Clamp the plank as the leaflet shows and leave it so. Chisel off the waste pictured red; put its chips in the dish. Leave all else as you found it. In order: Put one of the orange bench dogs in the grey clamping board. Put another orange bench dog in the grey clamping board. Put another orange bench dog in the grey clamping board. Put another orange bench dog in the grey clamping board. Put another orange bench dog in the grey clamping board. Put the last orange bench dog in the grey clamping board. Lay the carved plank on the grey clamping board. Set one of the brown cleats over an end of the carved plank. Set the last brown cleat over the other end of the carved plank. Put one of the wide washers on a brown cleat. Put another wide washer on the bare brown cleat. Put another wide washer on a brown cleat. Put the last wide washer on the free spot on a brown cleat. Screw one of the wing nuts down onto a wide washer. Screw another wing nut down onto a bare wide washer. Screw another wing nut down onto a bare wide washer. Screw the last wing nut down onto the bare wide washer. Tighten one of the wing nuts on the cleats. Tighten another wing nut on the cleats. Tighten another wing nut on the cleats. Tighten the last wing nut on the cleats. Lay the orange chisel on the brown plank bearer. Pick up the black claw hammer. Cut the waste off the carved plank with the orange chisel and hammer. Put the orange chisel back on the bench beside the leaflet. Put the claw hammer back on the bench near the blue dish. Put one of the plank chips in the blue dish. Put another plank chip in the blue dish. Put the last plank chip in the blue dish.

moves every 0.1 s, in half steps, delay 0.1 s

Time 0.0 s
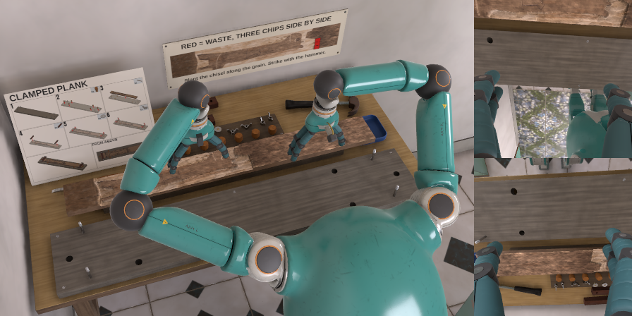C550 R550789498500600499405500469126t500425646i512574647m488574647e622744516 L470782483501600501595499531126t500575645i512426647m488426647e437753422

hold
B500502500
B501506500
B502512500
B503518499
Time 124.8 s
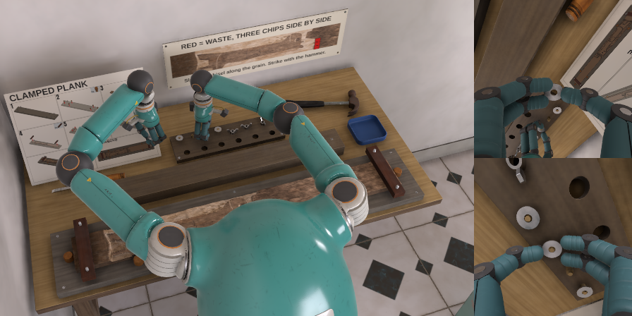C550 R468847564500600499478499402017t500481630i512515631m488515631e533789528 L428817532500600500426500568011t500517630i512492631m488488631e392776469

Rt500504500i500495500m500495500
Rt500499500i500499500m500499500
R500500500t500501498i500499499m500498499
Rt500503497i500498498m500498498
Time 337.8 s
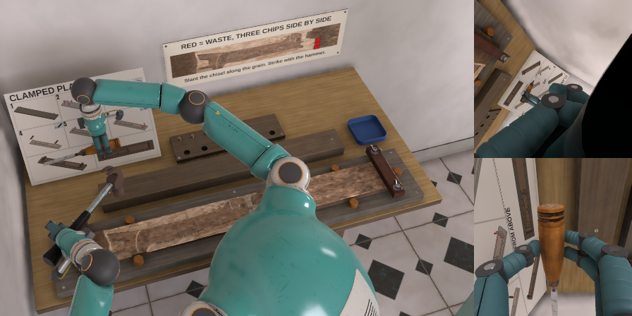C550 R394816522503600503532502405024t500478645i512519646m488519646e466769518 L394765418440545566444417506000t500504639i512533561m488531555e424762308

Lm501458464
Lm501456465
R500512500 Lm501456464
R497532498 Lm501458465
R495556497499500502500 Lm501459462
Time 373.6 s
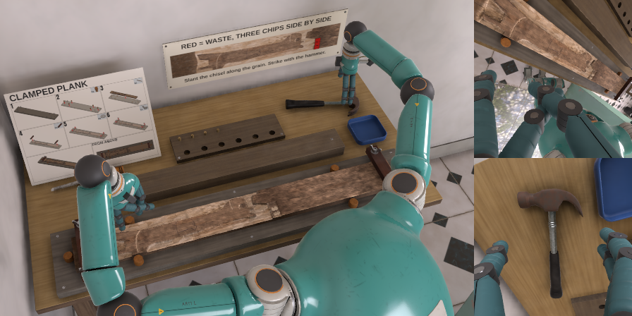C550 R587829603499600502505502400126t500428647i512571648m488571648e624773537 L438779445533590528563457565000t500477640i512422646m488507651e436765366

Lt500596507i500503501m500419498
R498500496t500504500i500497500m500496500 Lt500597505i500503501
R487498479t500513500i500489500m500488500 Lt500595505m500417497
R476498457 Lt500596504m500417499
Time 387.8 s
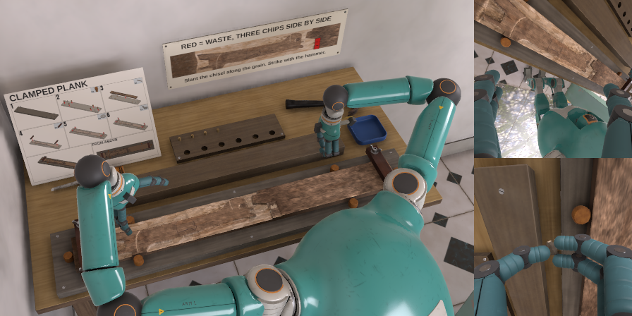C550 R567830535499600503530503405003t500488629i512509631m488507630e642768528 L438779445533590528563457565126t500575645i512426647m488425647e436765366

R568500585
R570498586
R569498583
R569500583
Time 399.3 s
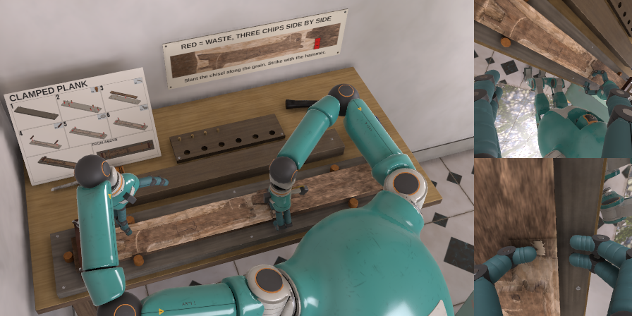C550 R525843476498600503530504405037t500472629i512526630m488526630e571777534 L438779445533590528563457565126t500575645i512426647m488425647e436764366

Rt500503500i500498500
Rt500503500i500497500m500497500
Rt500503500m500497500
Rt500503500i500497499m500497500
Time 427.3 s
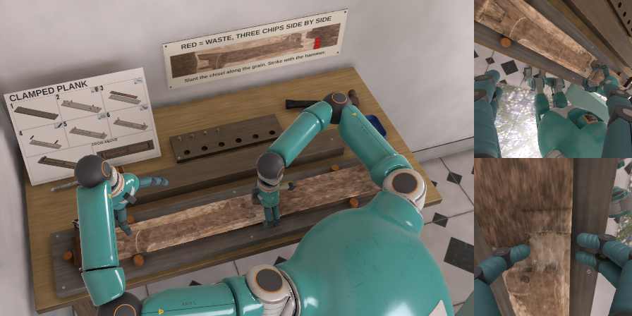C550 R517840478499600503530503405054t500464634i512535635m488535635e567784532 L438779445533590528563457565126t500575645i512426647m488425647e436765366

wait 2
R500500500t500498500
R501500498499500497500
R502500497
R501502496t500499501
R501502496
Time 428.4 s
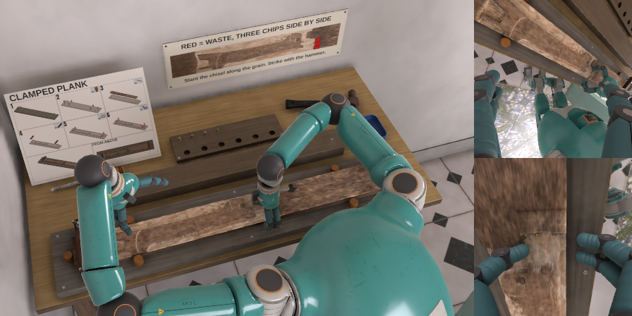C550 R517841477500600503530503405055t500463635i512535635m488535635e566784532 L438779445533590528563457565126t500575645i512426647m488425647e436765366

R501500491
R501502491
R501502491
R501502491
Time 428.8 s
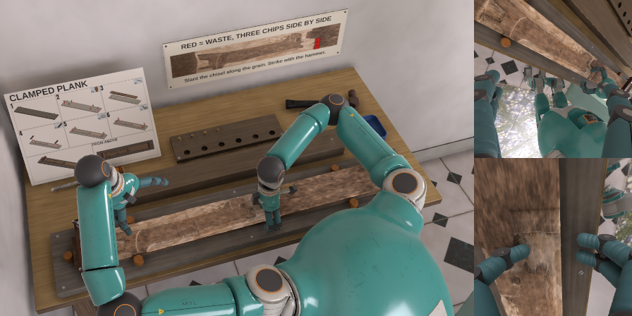C550 R518841475500600503530503405055t500464635i512535635m488535635e565784531 L438779445533590528563457565126t500575645i512426647m488425647e436765366

R501502491
R500502493
R499502494
hold
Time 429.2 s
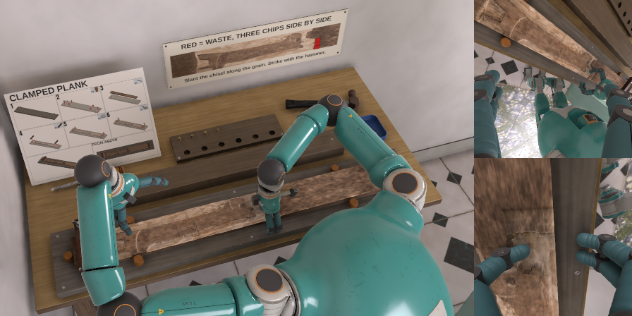C550 R518841473500600503530503405055t500464635i512535635m488535635e563785531 L438779445533590528563457565126t500575645i512426647m488425647e436765366

hold
Ri500501501m500501501
R499494502t500496505i500505506m500505506
R498488503502498501500
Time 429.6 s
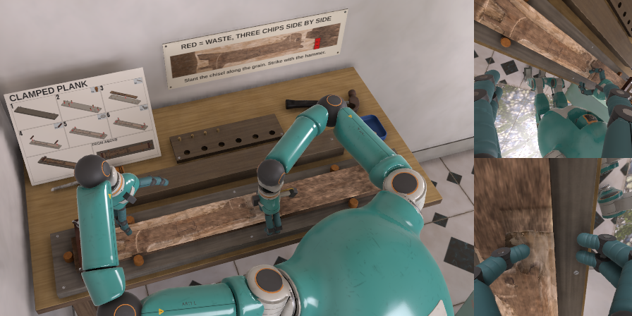C550 R517841473500600503530503405058t500463636i512537637m488537637e563784531 L438779445533590528563457565126t500575645i512426647m488425647e436765366

R497490505
R496498507t500499502
hold
hold
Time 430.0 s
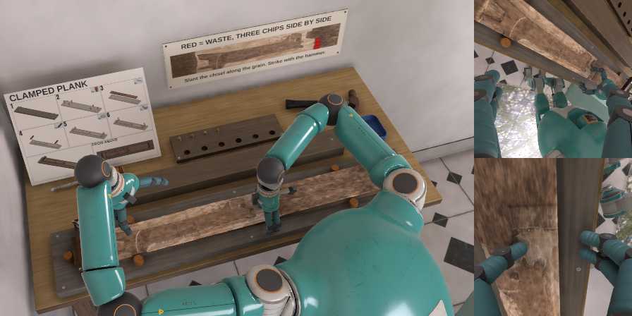C550 R517840474499600504531504405064t500459640i512541641m488540641e564784531 L438779445533590528563457565126t500575645i512426647m488425647e436765366

R500500500
hold
hold
hold
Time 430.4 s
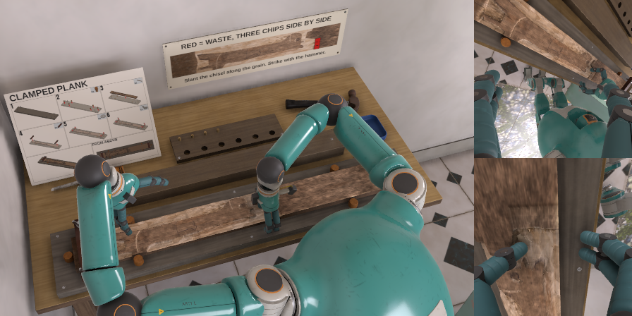C550 R517840474499600504531504405064t500459640i512541641m488540641e564784531 L438779445533590528563457565126t500575645i512426647m488425647e436765366

R501502498
R501504498
R499506497
R500500500t500499500
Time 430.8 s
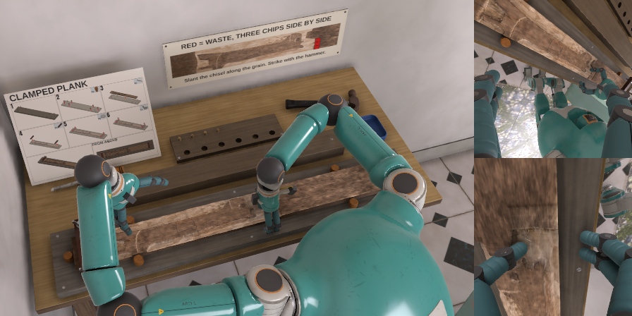C550 R517840474499600504531504405065t500459640i512541641m488540641e563784531 L438779445533590528563457565126t500575645i512426647m488425647e436765366

hold
hold
hold
hold
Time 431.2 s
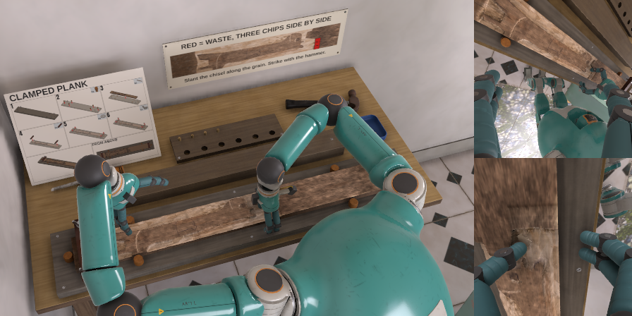C550 R517840474499600504531504405065t500458640i512541641m488540641e564784531 L438779445533590528563457565126t500575645i512426647m488425647e436765366

hold
R499500497
R499502497500502500500
R499504497
hold
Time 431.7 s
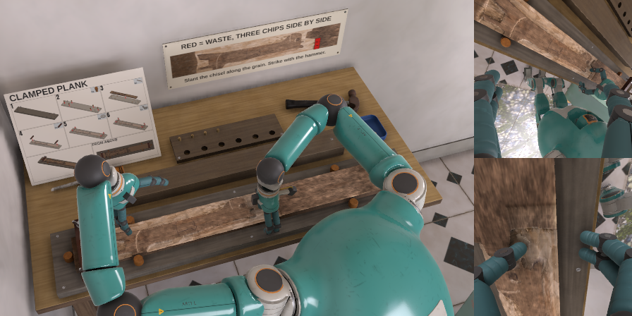C550 R517840474499600504530504405065t500458640i512541641m488540641e563784530 L438779445533590528563457565126t500575645i512426647m488425647e436765366

R500504500
Rt500501500
hold
R500502500498500499500
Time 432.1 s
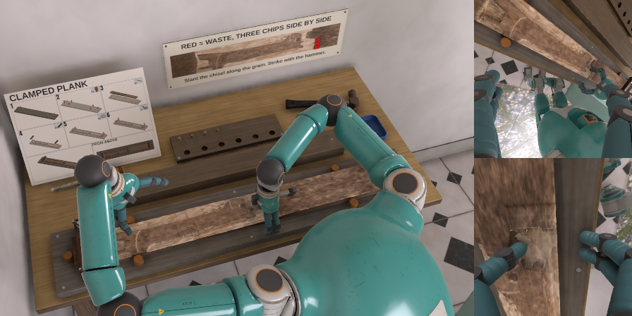C550 R517841474499600504530504405065t500459640i512541641m488540641e563784530 L438779445533590528563457565126t500575645i512426647m488425647e436765366

hold
hold
R501502498
R502502497
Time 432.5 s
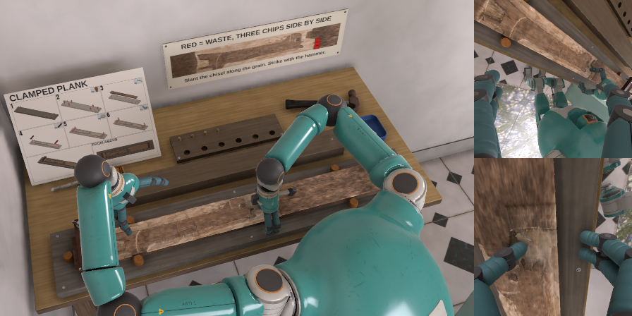C550 R517841474499600504530504405065t500458640i512541641m488540641e563784530 L438779445533590528563457565126t500575645i512426647m488425647e436765366

R503502495497500501500
R504502493
R506502495t500502501
R506502492
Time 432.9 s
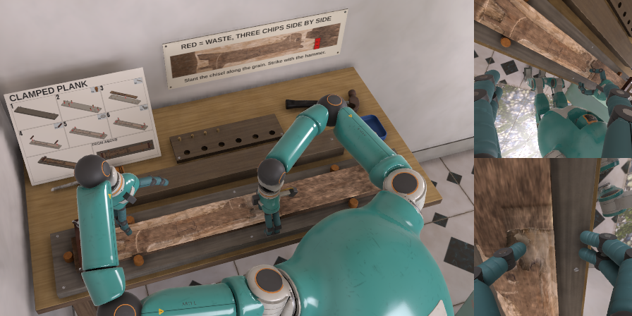C550 R517840473499600503530503405066t500458640i512541641m488540641e563784531 L438779445533590528563457565126t500575645i512426647m488425647e436765366

R506502492
R506502492t500503500
R507502490
R505502489
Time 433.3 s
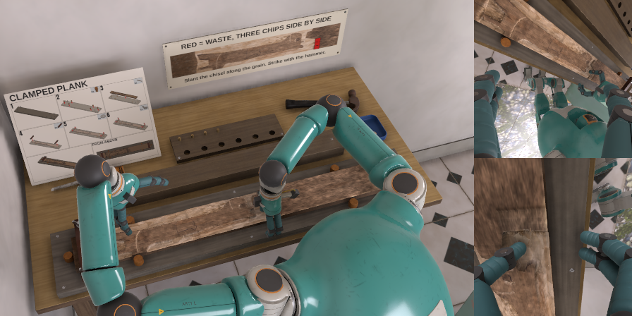C550 R518840471499600503530503405065t500458641i512541641m488540641e563784530 L438779445533590528563457565126t500575645i512426647m488425647e436765366

R504502491
R502502494
Rt500502499
hold
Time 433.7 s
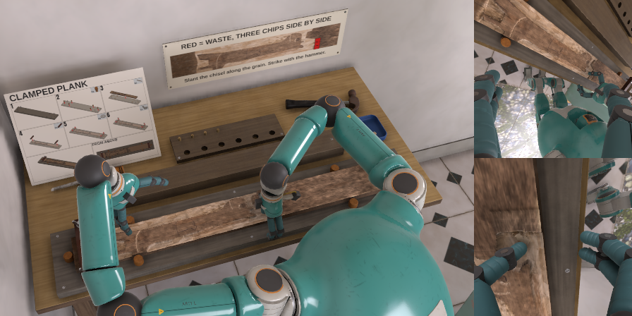C550 R519840470499600503530503405064t500459640i512541641m488540641e562784530 L438779445533590528563457565126t500575645i512426647m488425647e436765366

hold
hold
hold
R498502499501498498500
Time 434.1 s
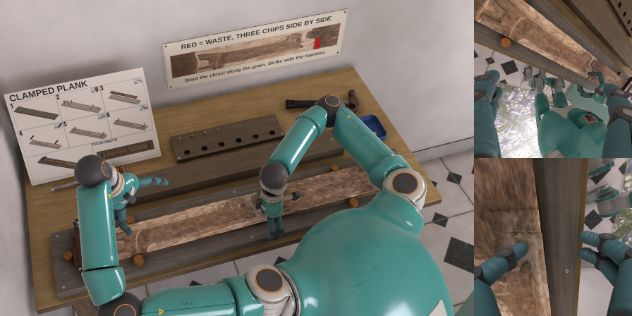C550 R519840470499600503530503405063t500460640i512541641m488540641e562784530 L438779445533590528563457565126t500575645i512426647m488425647e436765366

R497502498
R495502497t500500501
R493500496t500499501
R493502496
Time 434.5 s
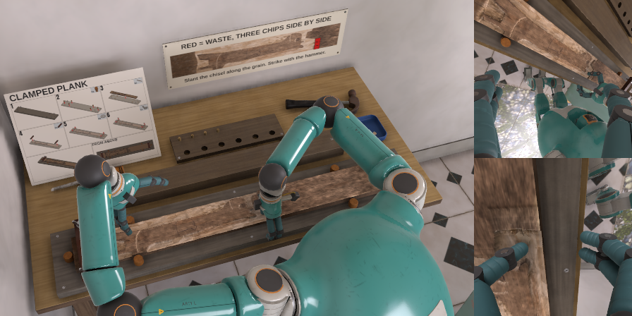C550 R518840469500600504530504405063t500460640i512541641m488540641e560784529 L438779445533590528563457565126t500575645i512426647m488425647e436765366

R495502497
R495502497
Rt500499500
hold
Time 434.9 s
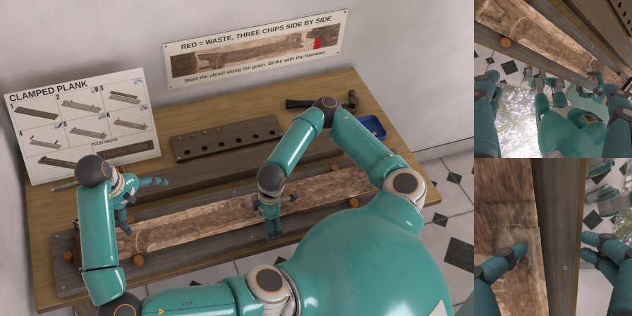C550 R517840468500600504530504405064t500459640i512541641m488540641e559784528 L438779445533590528563457565126t500575645i512426647m488425647e436765366

hold
R501496506497500501500t500503496i500495494m500495494
R501492513t500505498i500497500m500497500
R505496518t500512498i500491499m500492499
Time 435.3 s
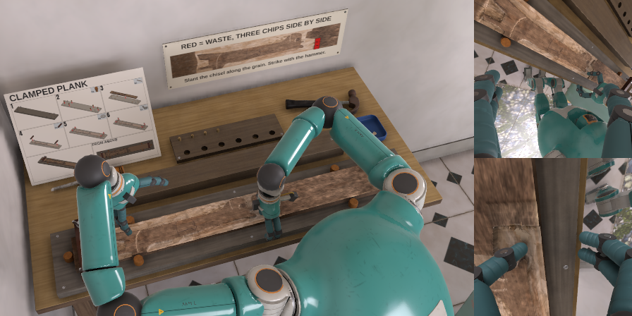C550 R517840470499600503530503405058t500462638i512537638m488537638e561784529 L438779445533590528563457565126t500575645i512426647m488425647e436765366

R508502520t500520495i500486498m500486498
R509506518t500498497i500499496m500499496
R508506517t500497500i500501499m500500499
R507510512t500503499i500496498m500496498
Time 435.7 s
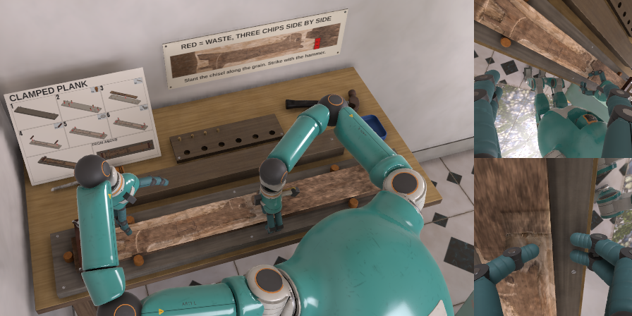C550 R519841474499600502530502405045t500469635i512531637m488531637e565785531 L438779445533590528563457565126t500575645i512426647m488425647e436765366

R504512505t500496500i500504500m500504500
R501510498t500501499i500498498m500498498
R501506496t500490500i500507499m500507499
R502504494t500490500
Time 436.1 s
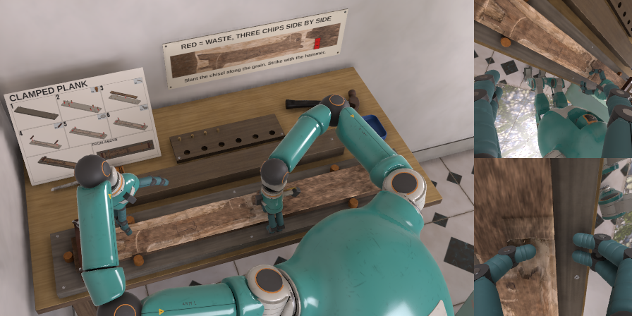C550 R520842474499600503530503405044t500470633i512531636m488531636e565786532 L438779445533590528563457565126t500575645i512426647m488425647e436765366

R503504492t500490500
R501504491t500492500
R502504489
R503502488
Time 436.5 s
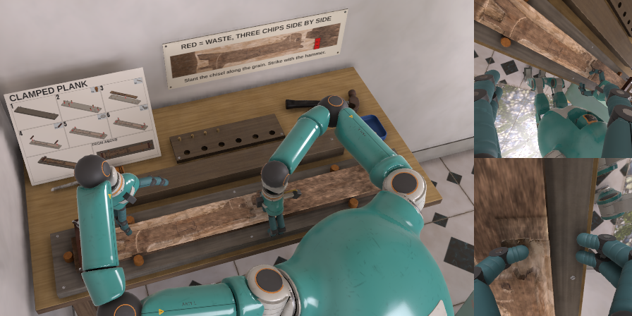C550 R520842472499600503530503405058t500461632i512536635m488535635e564786531 L438779445533590528563457565126t500575645i512426647m488425647e436765366

R502502489
R501504491t500500501
R501504496t500502501
Rt500504501
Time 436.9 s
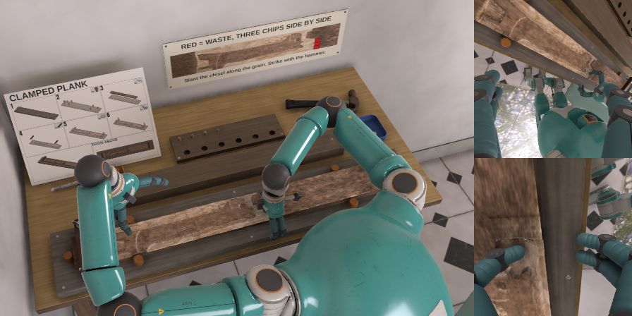C550 R520842471499600503530503405060t500459633i512536635m488535635e563786530 L438779445533590528563457565126t500575645i512426647m488425647e436765366

Rt500505501
Rt500506501
R502502497
R502502497t500506499i500497497m500498497
R499506502t500503501i500498500m500498500
R498510506t500505500i500497500m500497500
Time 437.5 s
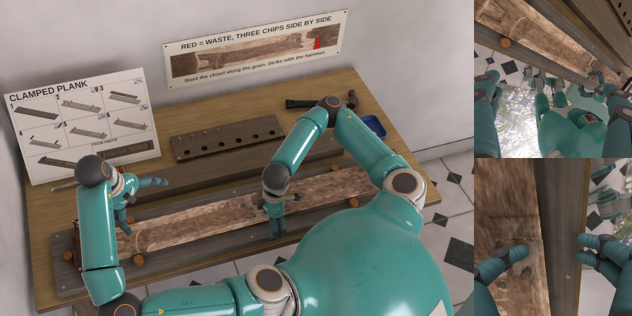C550 R520842470499600503530503405053t500464633i512534634m488534634e563786530 L438779445533590528563457565126t500575645i512426647m488425647e436765366

R498512506t500505500i500496500m500496500
R498512506t500502500i500498499m500497499
R498510503t500503501i500497499m500497499
R499510502t500500501i500499499m500499499
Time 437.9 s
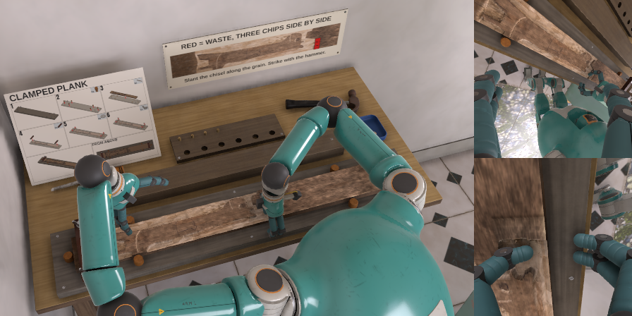C550 R520843472499600503530503405045t500469631i512531634m488531634e564786531 L438779445533590528563457565126t500575645i512426647m488425647e436765366

R499508502t500501500i500498498m500498498
R498508503t500502499i500496496m500496496
R499506504t500504498i500496496m500496496
R499504504t500505499i500496498m500496498
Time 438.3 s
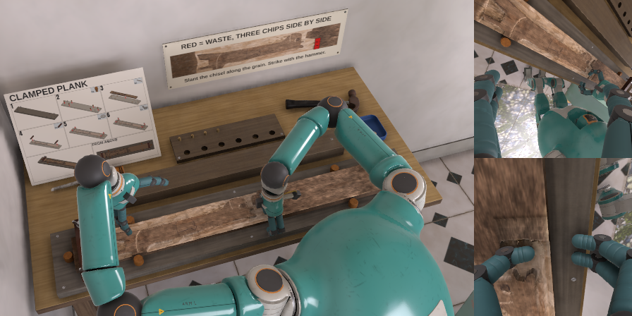C550 R520843473499600503530503405040t500471629i512528631m488528631e565787531 L438779445533590528563457565126t500575645i512426647m488425647e436765366

Rt500505499i500496499m500496499
R498502503t500502500i500498500m500498500
R498502503t500503500i500497500m500498500
R499502504t500503500m500497499
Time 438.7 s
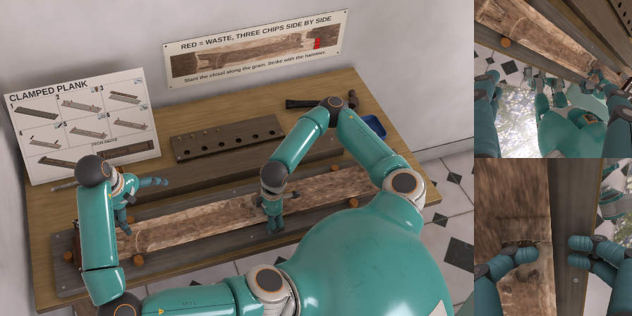C550 R519844473499600503530503405031t500476627i512524630m488524629e565787532 L438779445533590528563457565126t500575645i512426647m488425647e436765366

Ri500497499
Ri500498500m500498500
R500500500t500502500i500497499m500498500
Rt500502500m500497500
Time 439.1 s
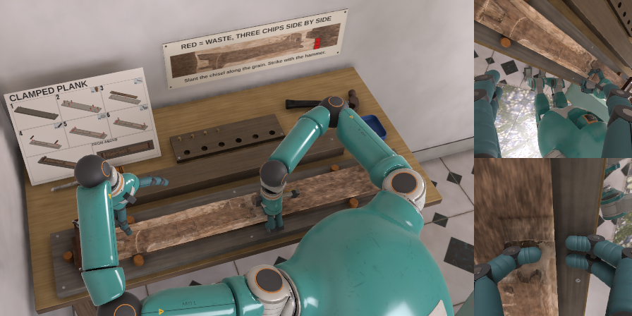C550 R519844474499600503530503405026t500478627i512521629m488521629e565787532 L438779445533590528563457565126t500575645i512426647m488425647e436765366

Rt500503500i500497500
Rt500503500m500497500
Ri500498500
Rt500502500i500498500m500498500
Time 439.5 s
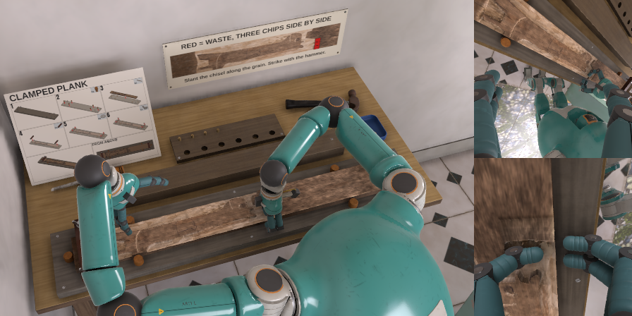C550 R519844474499600502530503405020t500481627i512518629m488518629e565787532 L438779445533590528563457565126t500575645i512426647m488425647e436765366

Rt500502500i500497500m500498500
Rt500502500m500498500
Rt500503500i500498500m500498500
Ri500498500m500497500
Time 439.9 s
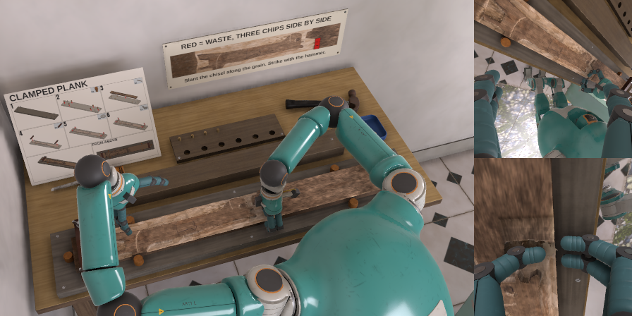C550 R519844474499600502530503405016t500483627i512516629m488516629e565787532 L438779445533590528563457565126t500575645i512426647m488425647e436765366

Rt500502500i500498500
hold
Rt500502500i500498500m500498500
Rt500502500i500498500m500498500
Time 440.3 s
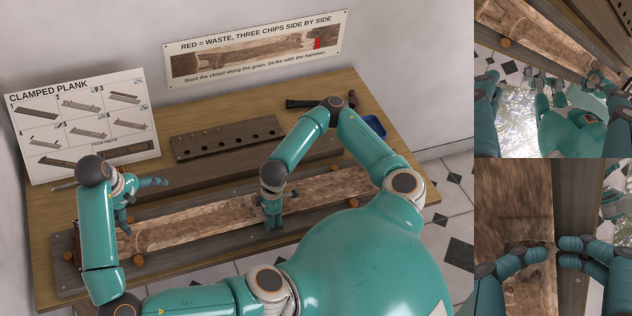C550 R519844474499600502530503405011t500486627i512514629m488514629e565787532 L438779445533590528563457565126t500575645i512426647m488425647e436765366

Rt500502500i500498500m500498500
Rt500502500i500498500m500498500
Rt500502500i500498500m500498500
Rt500502500i500498500m500498500
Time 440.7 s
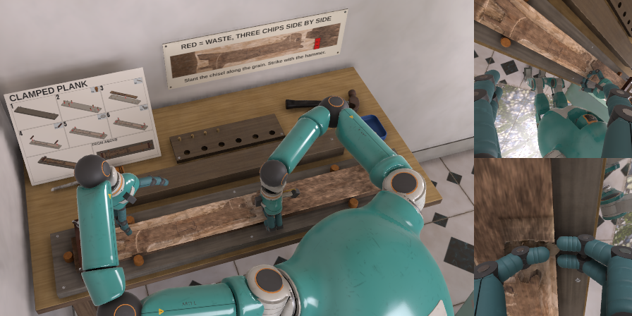C550 R519844474499600502530503405007t500488627i512512629m488511629e565787532 L438779445533590528563457565126t500575645i512426647m488425647e436765366

Rt500502500i500498500m500498500
Rt500501501i500499501m500500501
Rm500500501
Ri500498500
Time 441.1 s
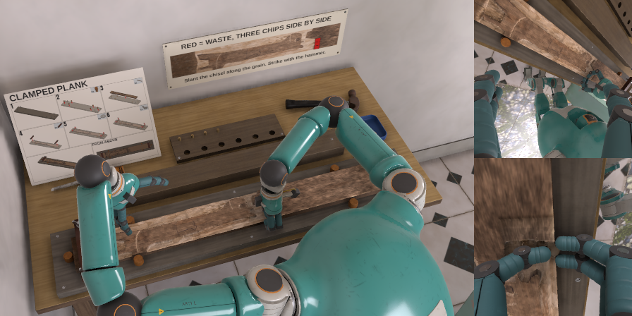C550 R519843474499600502530503405005t500489627i512511629m488510629e565787532 L438779445533590528563457565126t500575645i512426647m488425647e436765366

Rt500501500m500499500
hold
R499500502t500502500
R499494502m500499500
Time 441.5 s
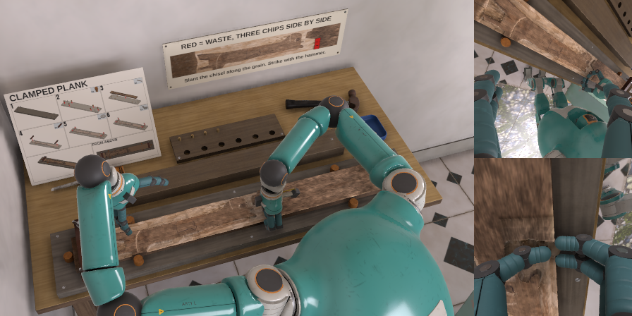C550 R519843474499600502530503405004t500489628i512510630m488510629e565787532 L438779445533590528563457565126t500575645i512426647m488425647e436765366

R501484503
R504472505i500497499m500499500
R507462512
R510456521
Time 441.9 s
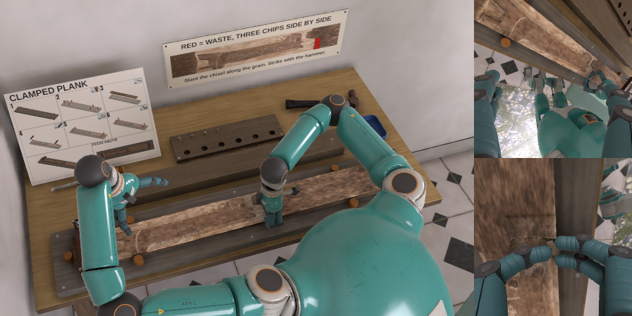C550 R520839475499600503530503405003t500490628i512510630m488509629e567784532 L438779445533590528563457565126t500575645i512426647m488425647e436765366

R510464521
R505484511
R501496503
hold
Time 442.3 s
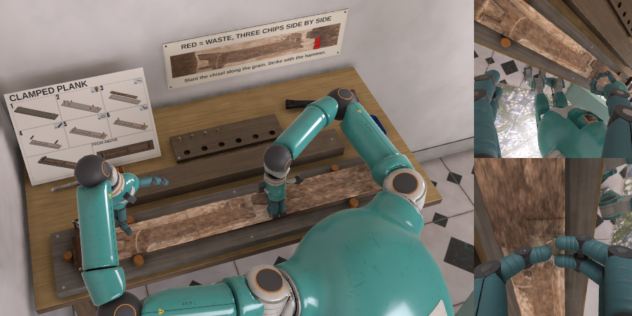C550 R521833478499600503530503405003t500490629i512510630m488509629e570781534 L438779445533590528563457565126t500575645i512426647m488425647e436765366

hold
R500490500
R502480501
R513480513
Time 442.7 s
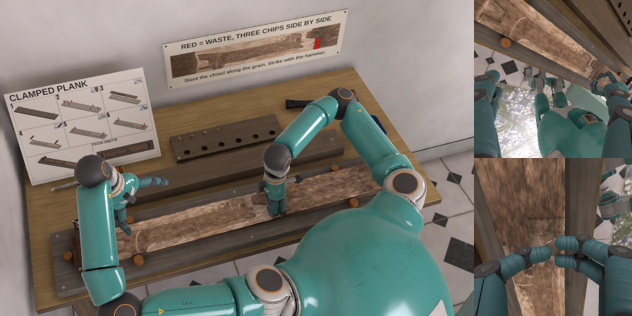C550 R521831478499600503530503405003t500490629i512510630m488509629e570780533 L438779445533590528563457565126t500575645i512426647m488425647e436765366

R527488531
R547494551e574494526
R562498569e601498530
R569502576e616498525
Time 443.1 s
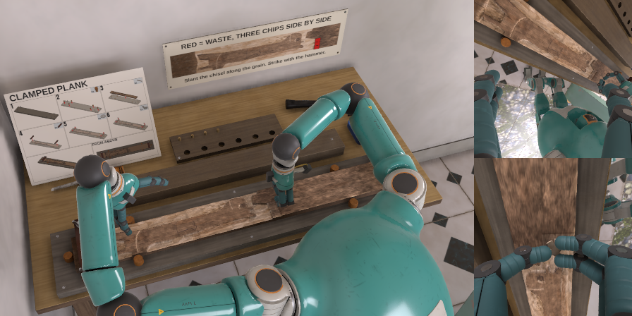C550 R530829489499600503530503405003t500490629i512510630m488509629e585779538 L438779445533590528563457565126t500575645i512426647m488425647e436765366

R571502580
R571502577
R573502578t500503499m500499500
R573502578498502499500
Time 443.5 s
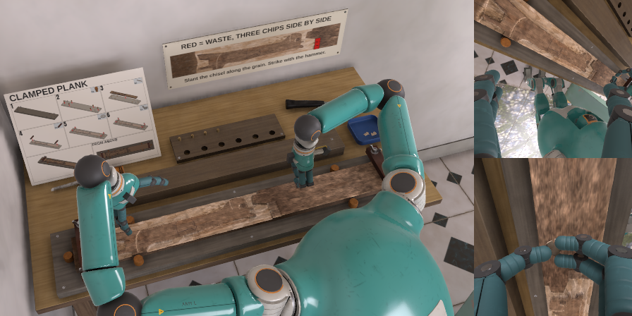C550 R546830506499600503530503405003t500490629i512510630m488508629e612778540 L438779445533590528563457565126t500575645i512426647m488425647e436765366

R573502578
R571502580
R570502579
R573502578
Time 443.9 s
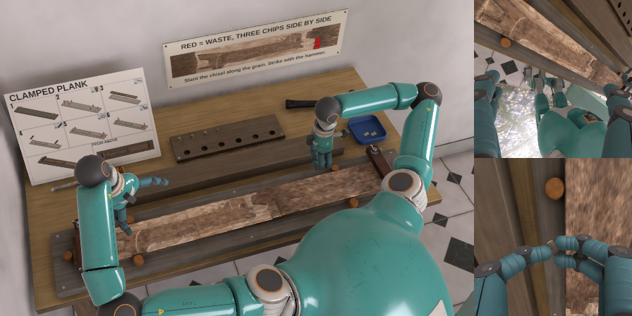C550 R561830523499600502530502404002t500490629i512510630m488508630e635776533 L438779445533590528563457565126t500575645i512426647m488425647e436765366

R573500578
R573500578
R573502578
R573502578
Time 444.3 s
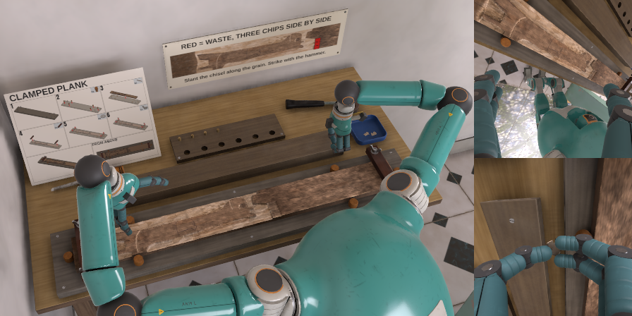C550 R577831540499600502529502404002t500490629i512510630m488508630e650771523 L438779445533590528563457565126t500575645i512426647m488425647e436765366

R571504577
R571510577
R569518576
R565528571
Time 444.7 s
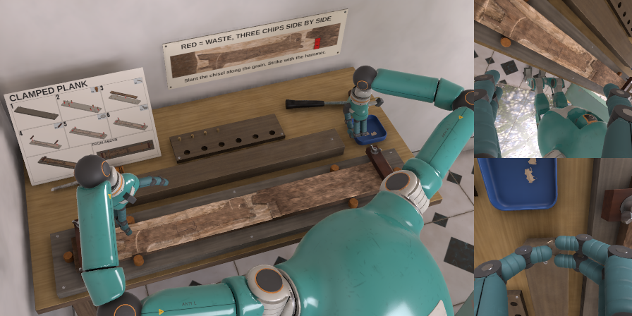C550 R592833557499600502529502404002t500490629i512510630m488508630e656767517 L438779445533590528563457565126t500575645i512426647m488425647e436765366

R558534564t500503497i500496498m500500501
R547534549
R532526534
R515514517
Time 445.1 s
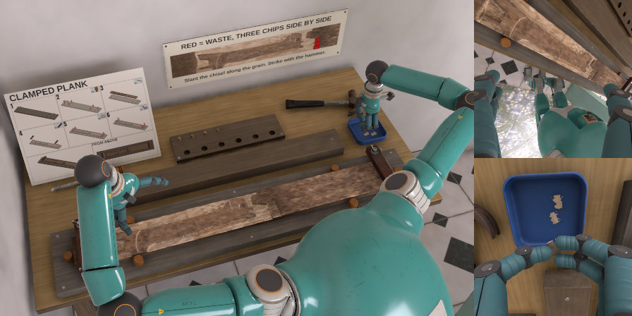C550 R602840568499600502530502405002t500490628i512510630m488508630e657768517 L438779445533590528563457565126t500575645i512426647m488425647e436765366

R504504505
R500500500
hold
R500502500
R500516500
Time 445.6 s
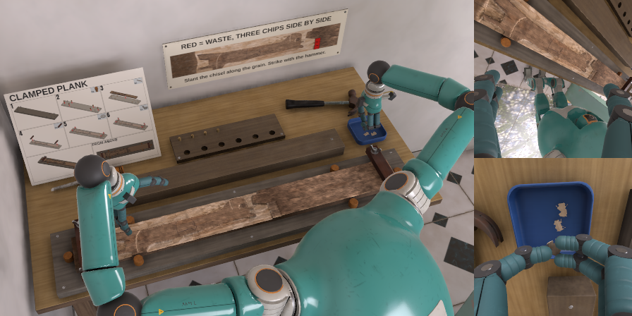C550 R602840569499600502530503404002t500490628i512510630m488508630e657768517 L438779445533590528563457565126t500575645i512426647m488425647e436765366

R498528499
R498532499
R500528500t500502499i500497499
R500516500t500501499i500499499
